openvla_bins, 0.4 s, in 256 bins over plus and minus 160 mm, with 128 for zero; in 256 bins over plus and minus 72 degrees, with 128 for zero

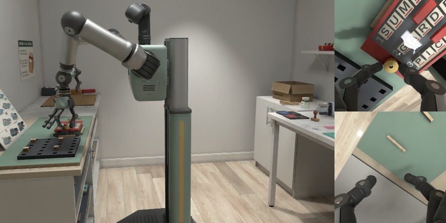R -584 -130 2113, 1 98 19, -61 16 -78, 48, tips 0 -33 145, 23 103 129, 0 32 146, -23 103 129. L -494 68 1683, 1 98 18, 71 -13 70, 26, tips 0 23 145, 23 -104 128, 0 -21 146, -23 -104 128. Base. Camera 454, 0 -98 -19

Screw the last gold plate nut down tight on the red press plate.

128 128 129 128 128 128 98 128 128 128 128 128 128 128 128 128 128 128 128 128 127 128 127 46 113 69 128 129 128 128 129 129 128 127 128 128 129 128 128 128 128
